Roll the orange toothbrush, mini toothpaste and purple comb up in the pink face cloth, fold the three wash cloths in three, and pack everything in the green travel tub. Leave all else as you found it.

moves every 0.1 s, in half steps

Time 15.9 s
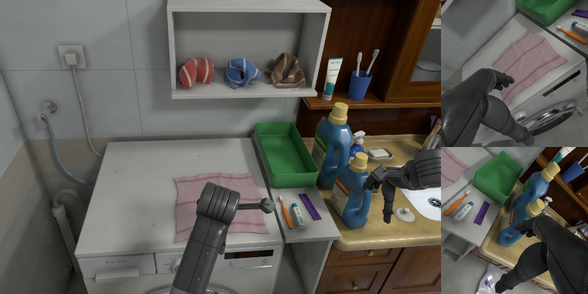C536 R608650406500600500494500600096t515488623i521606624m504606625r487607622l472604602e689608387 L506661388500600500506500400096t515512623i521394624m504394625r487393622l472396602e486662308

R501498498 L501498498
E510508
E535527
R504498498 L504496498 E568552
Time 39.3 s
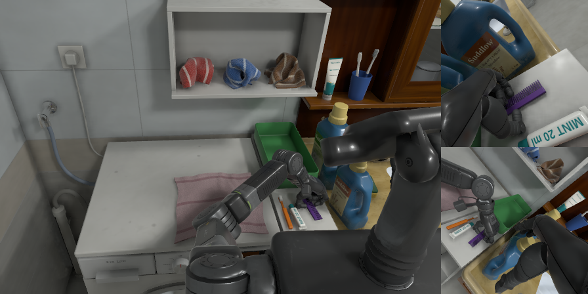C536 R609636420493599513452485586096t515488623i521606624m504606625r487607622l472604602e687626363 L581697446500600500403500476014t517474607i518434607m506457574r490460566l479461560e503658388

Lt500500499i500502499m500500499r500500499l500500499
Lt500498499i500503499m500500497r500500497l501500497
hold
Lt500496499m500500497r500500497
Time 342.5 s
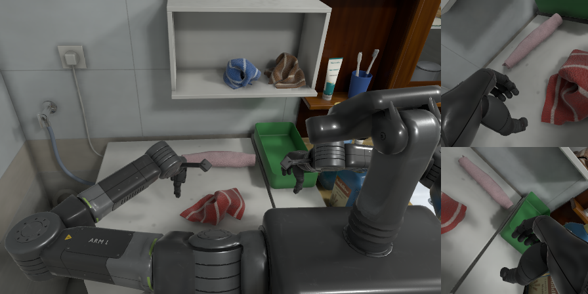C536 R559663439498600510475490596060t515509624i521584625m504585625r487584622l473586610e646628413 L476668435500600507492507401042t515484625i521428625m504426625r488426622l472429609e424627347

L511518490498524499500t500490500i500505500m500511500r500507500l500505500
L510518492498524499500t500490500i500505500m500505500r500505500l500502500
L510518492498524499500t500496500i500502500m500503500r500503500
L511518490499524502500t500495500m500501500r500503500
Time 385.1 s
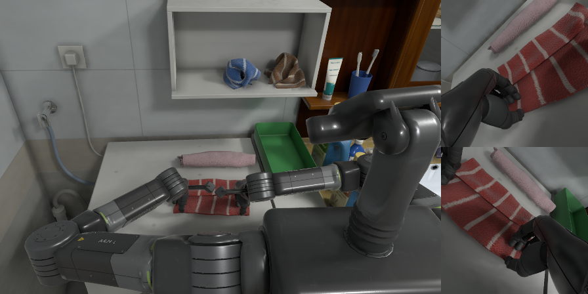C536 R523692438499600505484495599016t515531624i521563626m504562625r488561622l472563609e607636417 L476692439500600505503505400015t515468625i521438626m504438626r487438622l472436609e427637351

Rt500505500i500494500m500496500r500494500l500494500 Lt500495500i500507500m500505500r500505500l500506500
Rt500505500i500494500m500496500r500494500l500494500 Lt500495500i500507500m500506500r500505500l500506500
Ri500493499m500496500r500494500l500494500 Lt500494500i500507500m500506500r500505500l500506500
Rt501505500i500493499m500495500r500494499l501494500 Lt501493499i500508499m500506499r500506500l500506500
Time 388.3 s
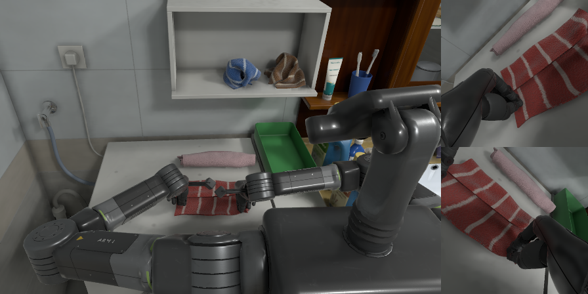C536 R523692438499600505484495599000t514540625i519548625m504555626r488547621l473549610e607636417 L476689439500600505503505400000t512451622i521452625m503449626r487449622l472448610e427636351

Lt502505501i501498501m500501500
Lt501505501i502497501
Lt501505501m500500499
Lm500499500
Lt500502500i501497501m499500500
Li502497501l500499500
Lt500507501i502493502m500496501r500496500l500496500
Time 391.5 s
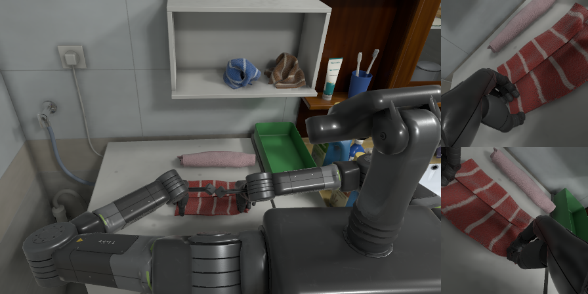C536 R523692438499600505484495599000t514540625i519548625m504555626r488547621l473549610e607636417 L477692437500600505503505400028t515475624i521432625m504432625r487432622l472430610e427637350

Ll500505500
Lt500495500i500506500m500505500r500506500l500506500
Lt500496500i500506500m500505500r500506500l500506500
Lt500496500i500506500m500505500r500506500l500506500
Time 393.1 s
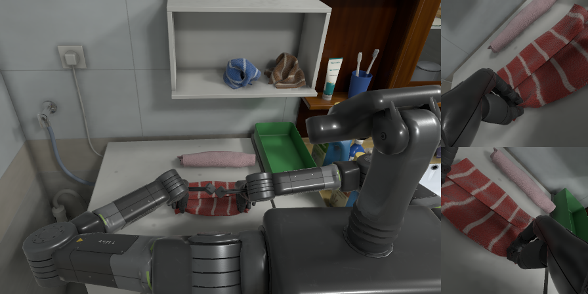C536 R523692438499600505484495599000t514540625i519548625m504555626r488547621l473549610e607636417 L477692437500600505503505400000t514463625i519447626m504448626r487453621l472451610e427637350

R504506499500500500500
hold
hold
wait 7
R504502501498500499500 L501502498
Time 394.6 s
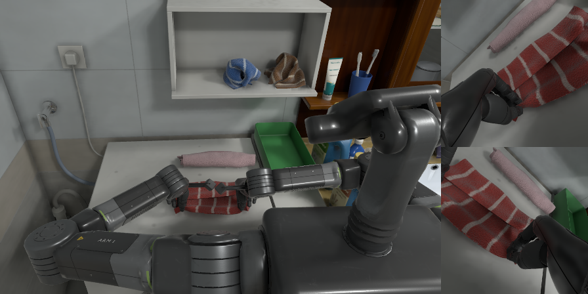C536 R523690439499600502484497599000t514540625i519548625m504555626r488547621l473549610e608635417 L477689438500600502503502400000t514463625i519447626m504449625r487453621l472451610e427636352

R504464517490500499500 L501464511490500499500
R503466521488500499500 L502466517490500499500
R502470525487500501500 L500470523487500501500
R501474527485500500500 L501474529485500500500e514494541
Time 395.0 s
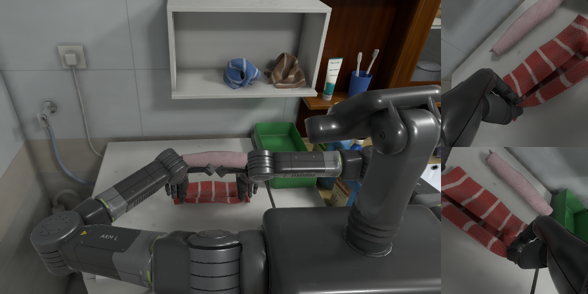C536 R524683444500600494484506599000t514540625i519548625m504555626r488547621l473549610e608631418 L476683441501600494503494400000t514463625i519447626m504449625r487453621l472451610e429636357

R500476531486500498500 L502476533484500500500
R500480533484500498500 L500482533484500500500
R499486535484500500500 L499488535484500500500
R501494537484500500500 L499494537484500500500
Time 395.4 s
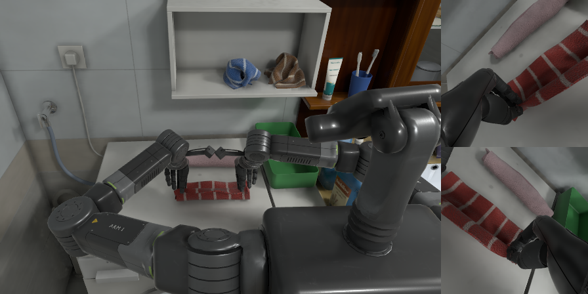C536 R523679451501598482484518597000t514540625i519548625m504555626r488547621l473549610e605628418 L476680448501598481503481402000t514464625i519448626m504449625r487453621l472451610e433636368

R501500537484500500500 L501498537484500500500
R501504537482500499500 L501502537484500500500
R500506539482500499500 L501506537484500500500
R501510537484500500500e456488495 L501510535484500500500
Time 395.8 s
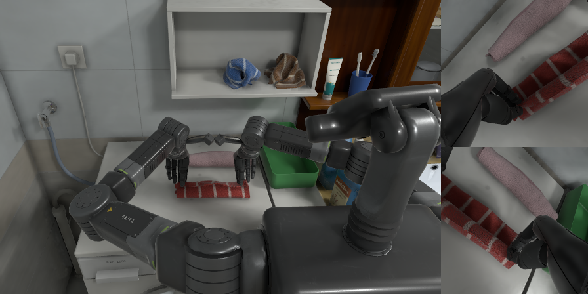C536 R523680459502595469484531594000t514540625i519548625m504555626r488547621l473549610e599628417 L476680456502595469503469405000t514464625i519448626m504449625r487453621l472451610e440636378

R499514535485500500500e454482492 L500514533484500500500
R502518533486500498500e443490487 L500518531485500500500
R501520529486500498500e433500479 L501522529485500500500
R500522525488502499500 L500522523487500501500
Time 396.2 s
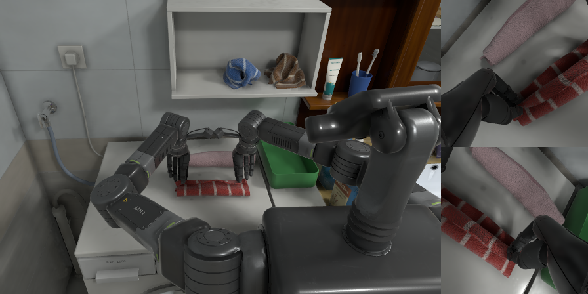C536 R522684466503591458484542589000t514540625i519548625m504555626r488547621l473549610e588626414 L475684463503591458503458409000t514464625i519448626m504449625r487453621l472451610e448637387

R502522517490502499500 L500520516490500499500
R505518505492500500500 L500514508494500500500
R506510500 L501508502496500501500
L502502501
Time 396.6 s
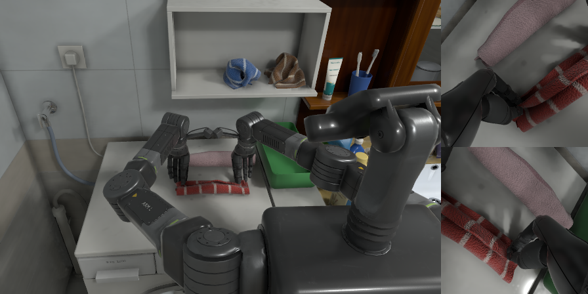C536 R522688468503588452484548587000t514540625i519548625m504555626r488547621l473549610e575626409 L475688465503588452502452412000t514464625i519448626m504449625r487453621l472451610e453637391

hold
hold
hold
hold
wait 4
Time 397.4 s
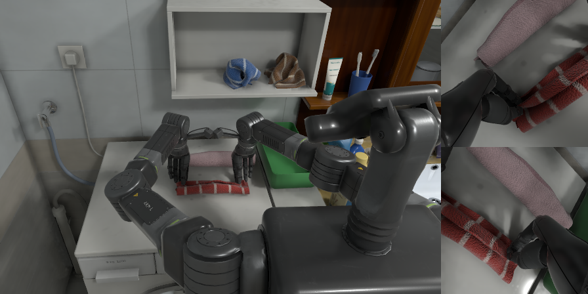C536 R522688468503588453485547587000t514540625i519548625m504555626r488547621l473549610e574626408 L475688466503588452503452412000t514464625i519448626m504449625r487453621l472451610e453637392

R503496495504500501500e527498515 L502498492504500499500
R505496489506500500500 L501498488508500500500
R508498484508500500500 L502498486508502500500
R506500483510500503500 L501498488508502500500
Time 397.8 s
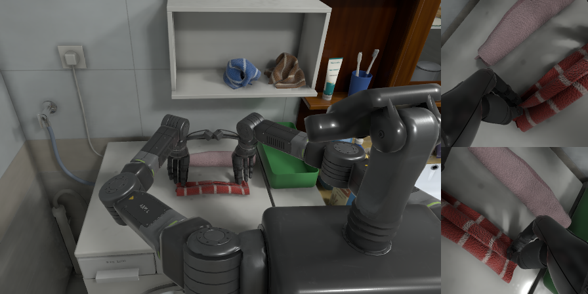C536 R522688467503590456485544589000t514540625i519548625m504555626r488547621l473549610e584625413 L475688464503590456502456410000t514464625i519448626m504449625r487453621l472451610e450638389

R506498485508500502500 L501498488510500501500
R505498487508500500500 L499498487508500502500
R503498490 L501498490504500501500
hold
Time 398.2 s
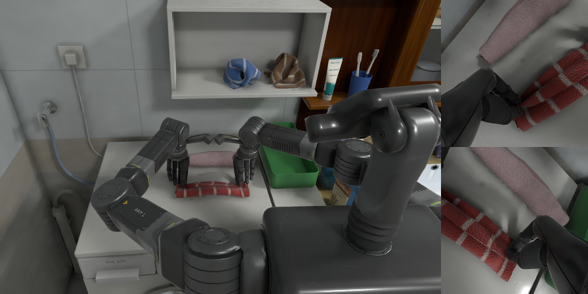C536 R523688465502592461484538591000t514540625i519548625m504555626r488547621l473549610e591626415 L475688462502592461502461408000t514464625i519448626m504449625r487453621l472451610e447638385

hold
hold
hold
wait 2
R503498497504500501500t503521491i500491496m501493496r500502500l499502500 L501498498504500499500t503476491i500513495m501504498r500499501l500498500
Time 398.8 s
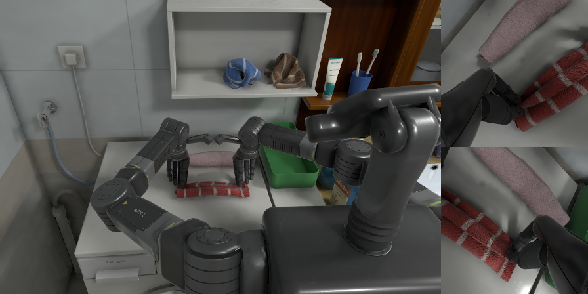C536 R523688465502592461484539591000t514540625i519548625m504555626r488547621l473549610e591626415 L475688462502592461502461408000t514464625i519448626m504449625r487453621l472451610e447638385

R502498499508500502500t502507496i501502500m500501498r499508501l498509501 L502498499508500500500t502489496i502499500m500496499r500491501l499494500
R504496499512500501500t502492499i502515501m500509499r499520502l499516500 L502496499512500501500t501505499i502490500m500489500r500484501l499484500
R504496499515500500500t501486500i501518501m500511500r500516501l500515500 L502496501514500502500t501511499i501486500m500489499r500482500l500482500
R502496501516500500500t501483500i501518500m500511500r501510499l501511499 L500498500516500500500t500513500i500483500m500485501
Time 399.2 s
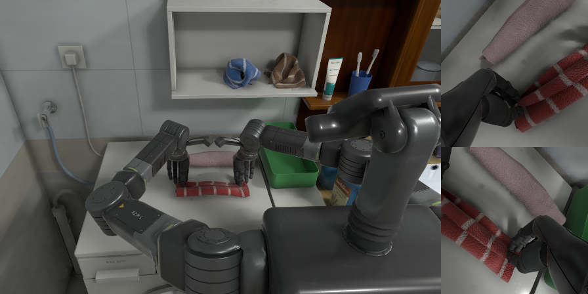C536 R523688465502595469484531594010t515536624i520558625m504562625r487563623l472562610e595625417 L475688463502595468502468405010t515466624i521441626m504441624r487439622l471438610e445639382

R500494500516500502500t500490500i501512499m500506500r501505499l501507499 L502498501516500500500i500487498m500487500r500493499l501492500
R502494501516500502500i501504500m500502500l501505500e515506504 L500496500516500500500t500504500i500496499m500494501
R502494499516500500500i500500501l500503500 L502494499516500500500i500501499m500500501
R502496499516500500500t500501501i500498501m500499500 L502494499516500500500t500499500i500503501m500503501
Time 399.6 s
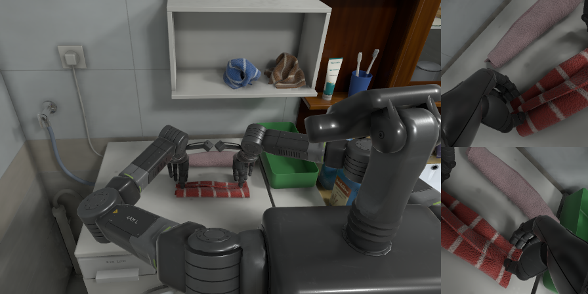C536 R523688466501598480484520597028t515526624i521569625m504568625r488567622l473569609e598626417 L475688464501598480502480402029t515475624i521430625m504431625r487432621l472430610e441640378

R502496499516500502500 L502494499516500500500t500494499i500499500m500499499r500502500l500502499
R502496499512500501500e508508500 L502496499514500502500t501488498i500501499m500500499
R501496498510500501500 L502496499510500501500t501486497i500503499m500501499r500503500l500502500
hold
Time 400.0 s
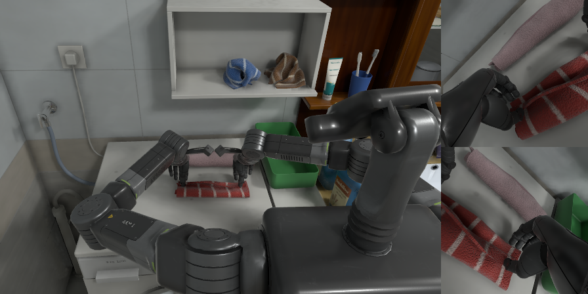C536 R523687467500599490484510598026t515526625i521567626m504567625r488568622l472570609e601626418 L475688464501599489502489401018t516465623i521432624m504432625r487434621l472432609e439641375

Lt499508502i500501501m500501501r500498500l500498500
Li500499501
L502498499
hold
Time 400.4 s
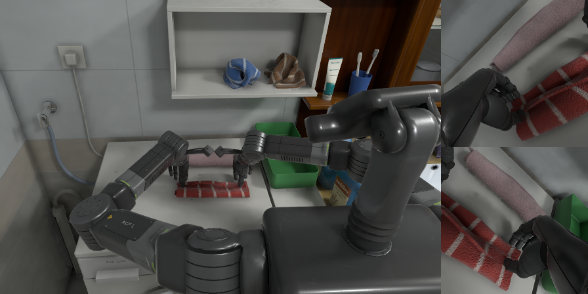C536 R523688467500600490484510598026t515526625i521567626m504567625r488568622l472570609e601627418 L475688464501599490502490401024t515472624i521433625m504432626r487432621l472430609e439641374

Lt500502500
L501496496
R503494490502500501500 L503494490502500501500
R503490480504500501500 L503490482504500501500
R504488476504500501500 L504488476504500501500
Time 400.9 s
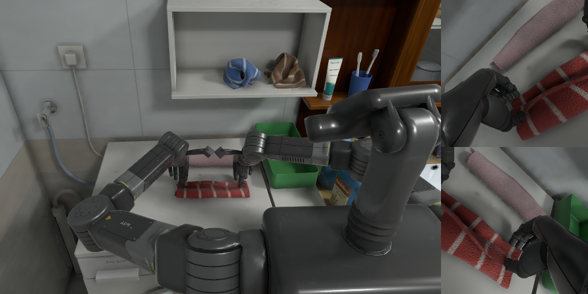C536 R523687465500600491484509598026t515527625i521567626m504567625r488568622l472570609e602626418 L475687463501600491502491400026t515474624i521433625m504432626r487432621l472430609e438641373

R504488478504500501500 L504488478504500501500
R504492486 L502492486e490490489
hold
L502496499
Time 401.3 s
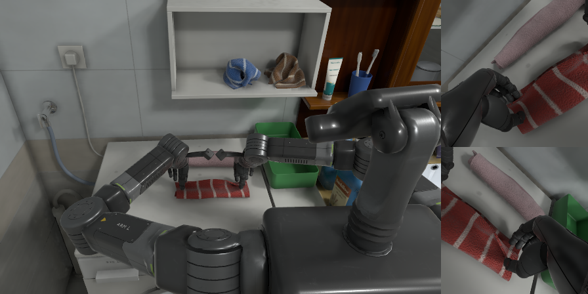C536 R523686462500600493484507598026t515527625i521567626m504567625r488568622l472570609e604626418 L475686460500600493503493400026t515474624i521433625m504432626r487432621l472430609e436639370

hold
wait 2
R501496498
hold
R500496500
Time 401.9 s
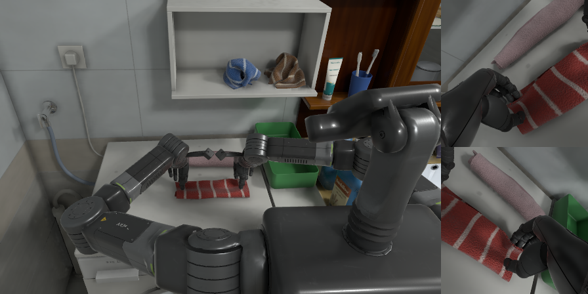C536 R523686462500600493484507598026t515527625i521567626m504567625r488568622l472570609e603626418 L475686460500600493502493400026t515474624i521433625m504432626r487432621l472430609e436639370

hold
hold
hold
R501498502 L501498502
R502500507502500501500 L502498509502500501500
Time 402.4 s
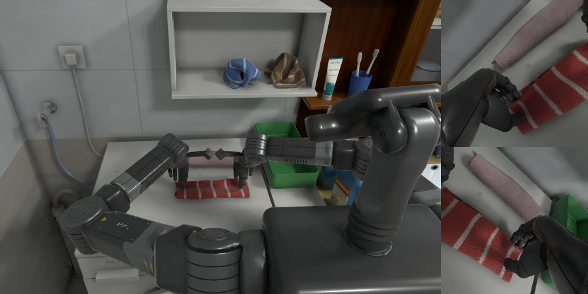C536 R523685463500600493484507598026t515527625i521567626m504567625r488568622l472570609e603626418 L475686460500600493503493400026t515474624i521433625m504432626r487432621l472430609e436639371

R502500515504500499500 L502500517504500499500
R502502523504500499500 L500502525504500499500
R499502529504500501500 L501502529504500501500
R498502531506500502500 L500500531506500502500
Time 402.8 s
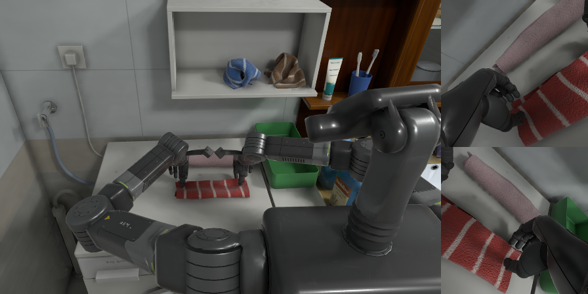C536 R523686468500600495484504599026t515527625i521567626m504567625r488568622l472570609e601626418 L475687465501600495503495400026t515474624i521433625m504432626r487432621l472430609e438640373

R500502531 L500502531506500502500
R501504529504500501500 L501502529506500500500
R501502527506500502500 L501500527
R500496525 L502496525504500501500
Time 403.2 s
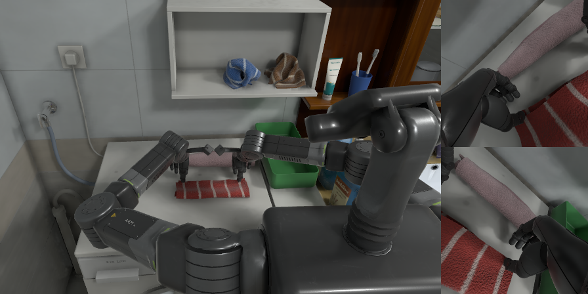C536 R522687475499600499484501599026t515527625i521567626m504567625r488568622l472570609e599627417 L474688472501600499502499400026t515474624i521433625m504432626r487432621l472430609e441642377

R501484519504500499500 L501486519506500502500
R501474511506500500500 L501474513
R502466507 L500466506504498501500
R503466505504500501500 L501464504504498501500
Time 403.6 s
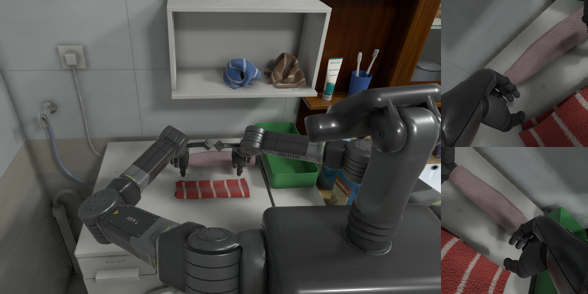C536 R522683478500600502484498599026t515527625i521567626m504567625r488568622l472570609e597626417 L474684476500600501503501400026t515474624i521433625m504432626r487432621l472430609e442641379

R503466505504500501500 L501466504506500500500
R501468502504500501500 L501468504
R501476502504500501500 L501476502
R502484501 L504482501502500501500
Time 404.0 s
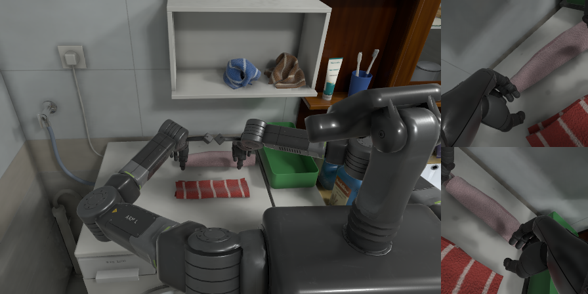C536 R522677479499600505484495599026t515527625i521567626m504567625r488568622l472570609e598623418 L474678477500600504503504400026t515474624i521433625m504432626r487432621l472430609e442639379

hold
hold
hold
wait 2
R510494494 L505496495t500505500i500495500m500495500r500495500l500495500
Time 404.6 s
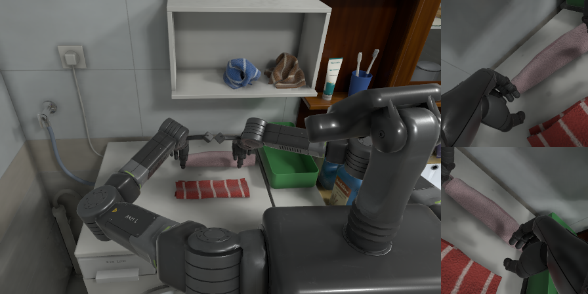C536 R522677480499600505484495599026t515527625i521567626m504567625r488568622l472570609e598623418 L474677477500600505503505400026t515474624i521433625m504432626r487432621l472430609e442639379

R518490488 L510496492t500511500i500489500m500490500r500489500l500489500
R528482480502498501500e533484509 L518494486t500516500i500484500m500485500r501487501l500486500
R536476472 L523492481498498501500t500518500i500482500m500484500r501485501l500484500
R544472466502498501500 L529492476t500518500i500482500m500482500r500483500l500485498
